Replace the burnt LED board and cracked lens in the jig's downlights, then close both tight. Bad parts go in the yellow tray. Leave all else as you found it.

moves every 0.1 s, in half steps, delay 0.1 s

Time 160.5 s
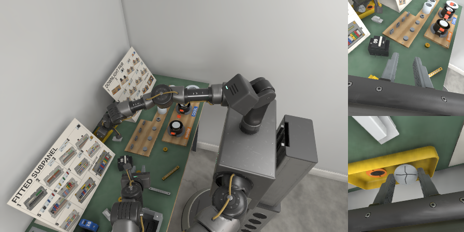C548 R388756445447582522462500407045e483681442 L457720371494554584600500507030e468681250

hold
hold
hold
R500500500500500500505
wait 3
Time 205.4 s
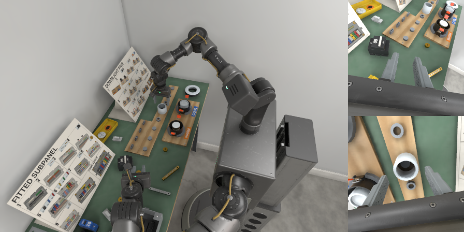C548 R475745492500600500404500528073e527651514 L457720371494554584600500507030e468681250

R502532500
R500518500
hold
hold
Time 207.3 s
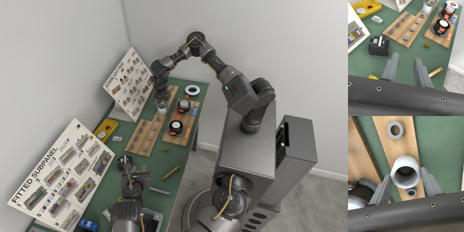C548 R475748493500600500403500525055e527653514 L457720371494554584600500507030e468681250

R503424496500454500500
R508418487500442500500
R514424478500432500500
R525446457500428500500e512454488
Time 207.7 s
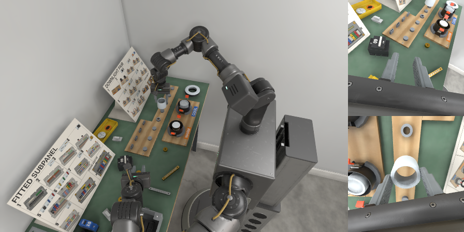C548 R476734491500600500400500491055e530643513 L457720371494554584600500507030e468681250

R534472438500428500500e508464489
R545490420500428500500
R548498410500428500500
R551500407500426500500
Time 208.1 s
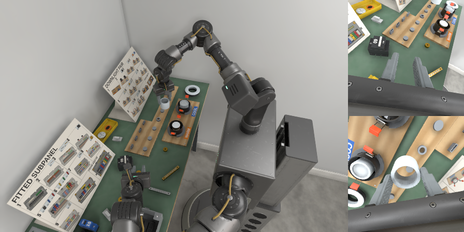C548 R483728478499600500417500444055e530637511 L457720371494554584600500507030e468681250

R551502407500426498500
R551504407500428498500e467482466
R546510414498436498500e463486464
R534522436498452500500e464498468
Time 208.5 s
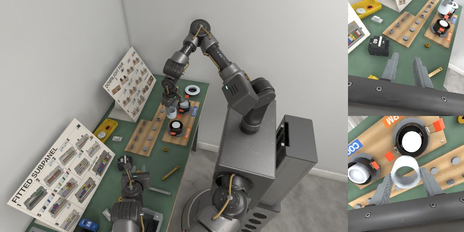C548 R493729459499600501456501410055e524634504 L457720371494554584600500507030e468681250

R520530461498470500500e470512483
R509524483
R503510494498496500500
hold
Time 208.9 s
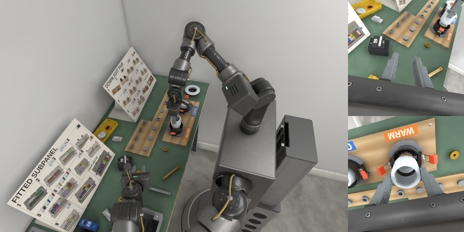C548 R497733452500600500473500404055e520636502 L457720371494554584600500507030e468681250

hold
hold
hold
hold
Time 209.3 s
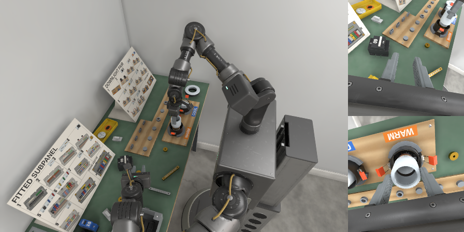C548 R497733452500600500474500404055e520636502 L457720371494554584600500507030e468681250

R500508502
R500516502
R498520502
R498520500
R500522500
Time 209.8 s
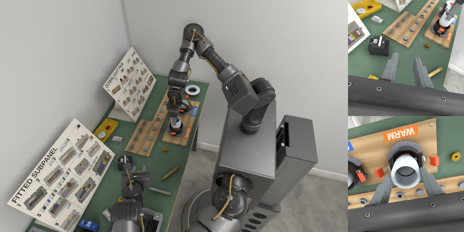C548 R497736452500600500474500404055e518639502 L457720371494554584600500507030e468681250

R502524500
R500526500
R500526500
R500520500
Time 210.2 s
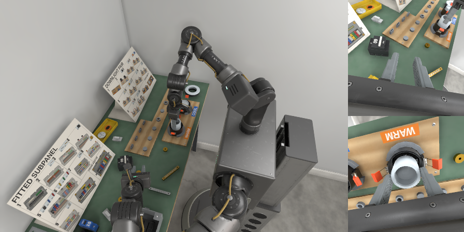C548 R497742452500600500474500404055e516643502 L457720371494554584600500507030e468681250

R500514500
R500512500
R500512500
hold
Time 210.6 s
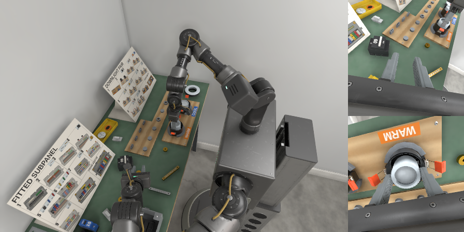C548 R497745452500600500474500404055e515646502 L457720371494554584600500507030e468681250

hold
hold
R500504502500544500500
R500504502500590500500e498498498
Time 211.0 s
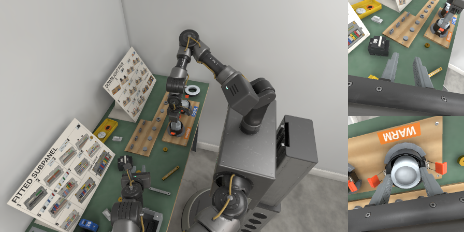C548 R497745452500600500471500404055e515646502 L457720371494554584600500507030e468681250

R500504502500612500500
R500504500500614500500
R500504500500616500500e498500498
R498504500500616502500
